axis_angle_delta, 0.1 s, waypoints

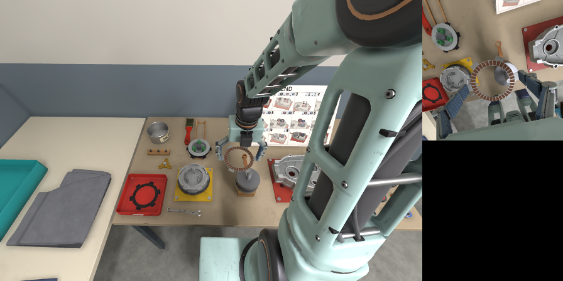R 371 44 202, 0 0 -100, 0 -100 0, 126. Base. Camera -4 136 753, 63 1 -77, 2 -100 0

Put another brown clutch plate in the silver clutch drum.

position: 0.0 0.0 0.0; rotation: -0.05 -0.98 0.18 0.2; gripper: 11.8
base: -0.1 3.0 0.0
